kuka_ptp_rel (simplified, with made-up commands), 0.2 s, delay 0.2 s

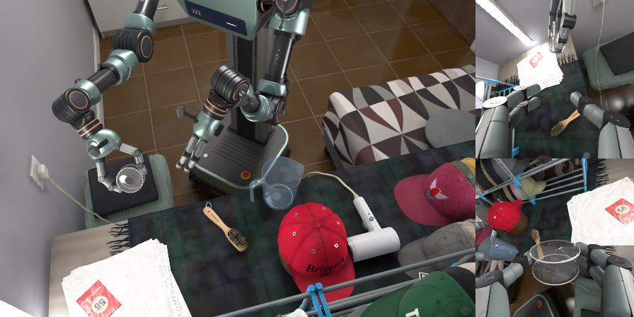R joints 63 -16 42 34 -85 58, 696 91 970, 14 71 -69, 79 -50 -36, 60, tips 0 -38 145, 12 38 146, -12 39 146. L joints 31 6 119 20 -108 38, 595 205 1011, 63 -23 -74, -73 -50 -47, 46, tips 0 33 145, 12 -30 146, -12 -30 146. Torso joints 641. Camera 997 629 1828, -48 -31 -82, -52 86 -2

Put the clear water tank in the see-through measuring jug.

R: PTP_REL {A1 0.31, A2 0.20, A3 -0.79, A4 1.17, A5 -0.10, A6 3.06}
R: GRIP(44.9)
L: PTP_REL {A1 1.91, A2 -3.86, A3 -2.93, A4 -1.90, A5 1.40, A6 -3.82}
L: GRIP(52.0)
